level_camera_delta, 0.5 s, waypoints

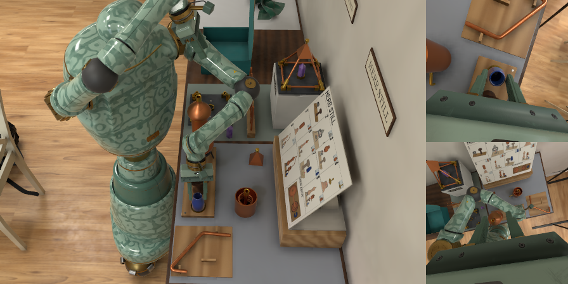R -36 813 1067, 40 91 -2, -5 0 -100, 38. L -63 1318 889, 1 92 -39, -100 -1 -6, 40. Base. Camera 1400, 0 76 66, 100 1 0

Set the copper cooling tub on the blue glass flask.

R500500500500500500500 L503457500501502499500 B500500500
